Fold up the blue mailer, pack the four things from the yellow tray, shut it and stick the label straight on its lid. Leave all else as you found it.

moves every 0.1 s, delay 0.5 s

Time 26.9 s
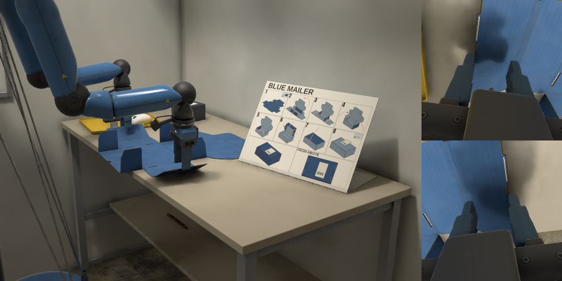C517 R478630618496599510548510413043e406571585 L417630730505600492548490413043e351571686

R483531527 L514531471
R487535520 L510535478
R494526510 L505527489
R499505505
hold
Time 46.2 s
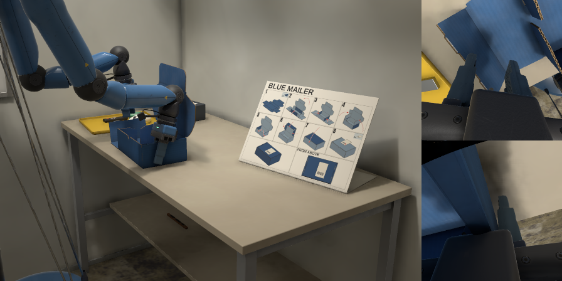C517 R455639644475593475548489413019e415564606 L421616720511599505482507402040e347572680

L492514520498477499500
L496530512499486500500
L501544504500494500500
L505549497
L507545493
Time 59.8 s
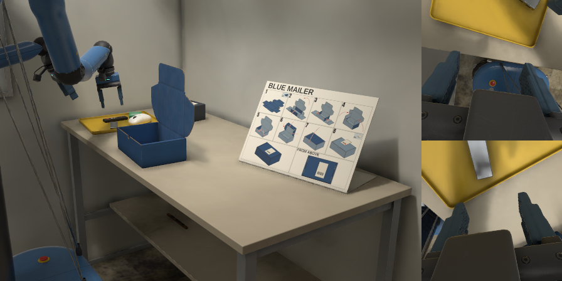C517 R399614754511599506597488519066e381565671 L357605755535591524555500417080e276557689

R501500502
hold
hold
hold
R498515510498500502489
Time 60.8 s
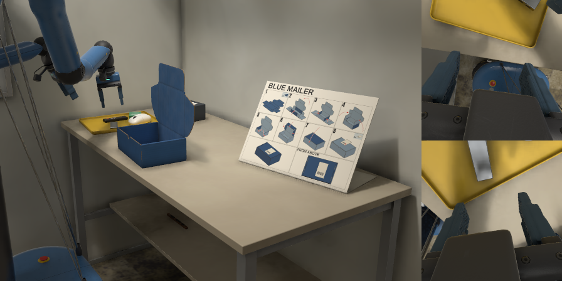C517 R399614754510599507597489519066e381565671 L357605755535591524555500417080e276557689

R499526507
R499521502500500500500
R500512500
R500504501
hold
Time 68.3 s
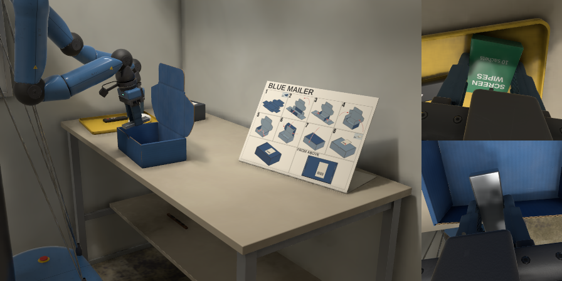C517 R435613676515598510555500417031e362572624 L413641812500600500599500515054e359552762

L472491460504525499500
L472492460504525499500
L472492460504526499500
L472492460504526499500
L473492460504526498500
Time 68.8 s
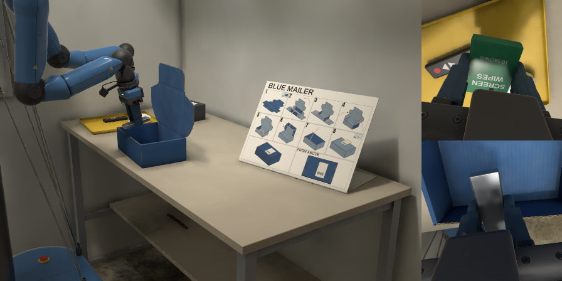C517 R435613676515598510555500417031e362572624 L407622804502600503600498496054e345564749

L472492460503526498500
L472492460503526499500
L473492461504525499500
L481494472503518499500
L492498488
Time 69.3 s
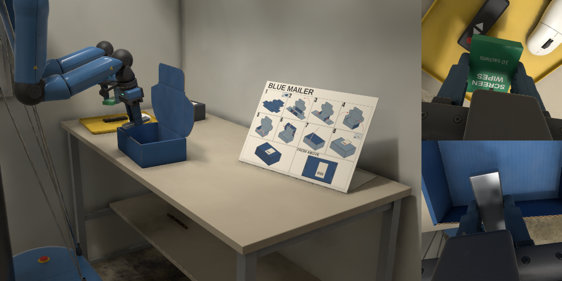C517 R435613676515598510555500417031e362572624 L392617782508599509586498450054e324572729

hold
hold
hold
hold
hold
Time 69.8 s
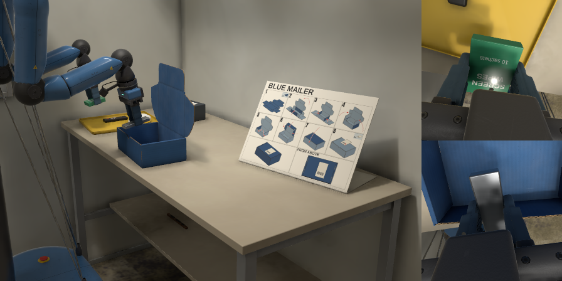C517 R435613676515598510555500417031e362572624 L378613762516598511556500417054e302572715

B496496497
B489489493
B483481489
B478475485
B473471482
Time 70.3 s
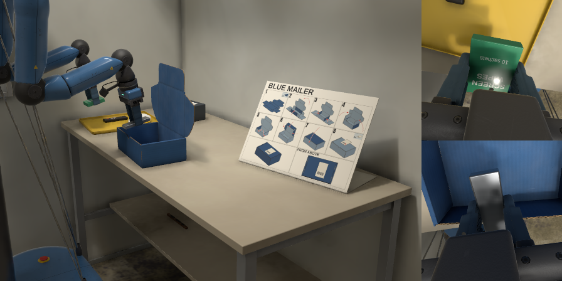C517 R435613676515598510555500417031e362572624 L378613762516598510555500417054e302572715

B469468481
B468467480
B469467479
B471469480
B473471482
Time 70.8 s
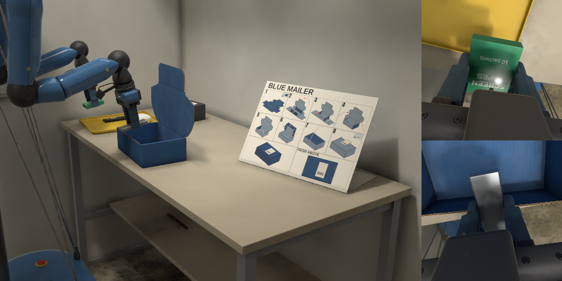C517 R434613664516598509553500415031e360572613 L380614751516598510553500415054e302572706

B477475485
B482481488
B488488492
hold
hold
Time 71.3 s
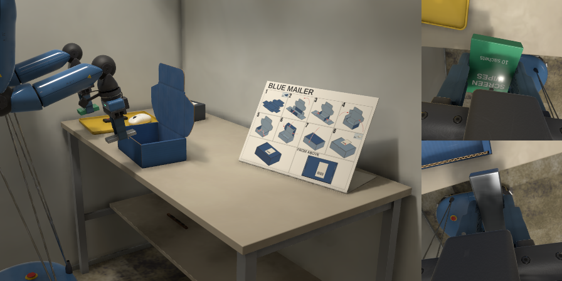C517 R428613628517598509545500411031e349572583 L381613719517598509546500411054e300572680

hold
hold
hold
hold
hold
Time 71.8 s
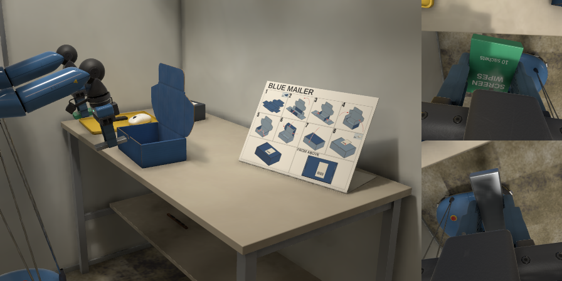C517 R424613614517598509543501409031e345572574 L381613707517598509543500410054e299572673

hold
hold
R513500519499499501500 L520501495499499501500
R525501536499499502500 L540501488499499502500
R531501543499498503500 L549501486499499503500
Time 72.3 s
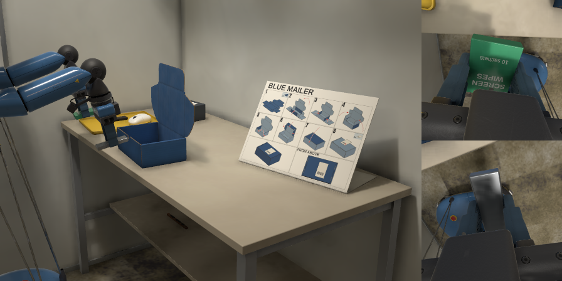C517 R425613615517598508543500409031e346572575 L381613708517598508543500410054e299572673

R531502543499498503500 L549501486498499502500
R530501543499498503500 L548501486498499502500
R529500543499498502500 L546500486499499501500
R528499542499498502500 L545499486499498501500
R528501541499499502500 L546500486498498502500
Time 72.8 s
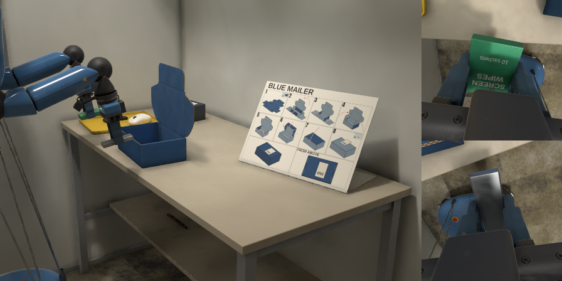C517 R430613623516599507543500410031e354573579 L389613705515598508544500410054e306573677

R525510535499499503500 L547501486
R521521528499499504500 L545503486499499501500
R513532516499499504500 L536513490498499503500
R506539506498500503500 L525525494498499503500
R502540501498500503500 L513534498498500503500
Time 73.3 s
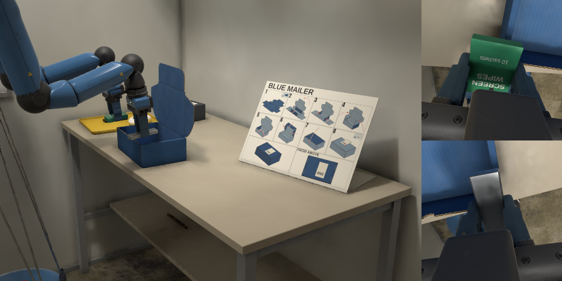C517 R447614647510599504547499412031e378570596 L416614698511599506546501411054e332571682

R501536500499500503500 L504538500497500503500
R500529499 L501537502498500503500
R500520499 L501533502499500502500
R500511499 L501526501499500501500
R500503500500500500510 L499520500499500500510
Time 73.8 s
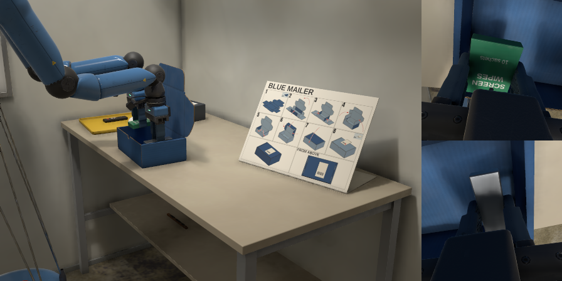C517 R456628659503600501548500412031e392562609 L437621692505600503548501412054e354563683

R499502499500500500506 L499510500500500500507
L500503500
hold
hold
hold
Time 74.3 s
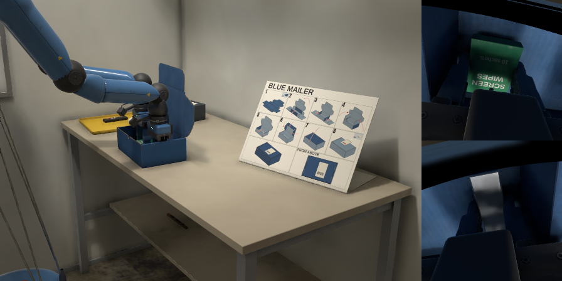C517 R457641660500600500548500412031e397559612 L439639692500600500548500412054e362558684

R500479500 L500481500
R500456500 L500460500
R500446500 L500450500
R497449497500500500540 L497451500500500500519
R489460486500501499540 L485460504501500499500
